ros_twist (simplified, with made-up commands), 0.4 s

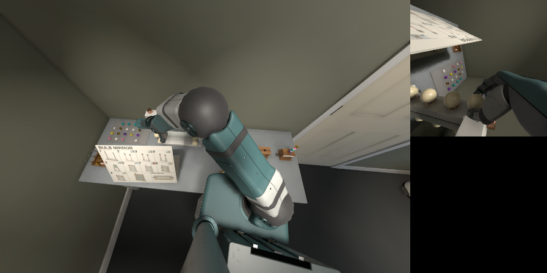R 356 589 307, 63 21 -75, -25 97 6, 29, tips 15 24 124, 22 68 125, 4 68 125. Base. Head 12 62. Camera 2 187 950, 46 10 -88, 22 -98 0

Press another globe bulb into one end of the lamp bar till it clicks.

twist: {linear: {x: 0.008, y: -0.003, z: 0.006}, angular: {x: -0.01, y: -0.01, z: -0.02}}
gripper: {position: 0.014}
thumb: {thumb_x: 0.000, thumb_y: 0.000, thumb_z: 0.000}
index: {index_x: 0.000, index_y: 0.000, index_z: 0.000}
middle: {middle_x: 0.000, middle_y: 0.000, middle_z: 0.000}
cmd_vel: {linear: {x: 0.000, y: 0.000}, angular: {z: 0.002}}
head: {pan: 0.00, tilt: 0.00}
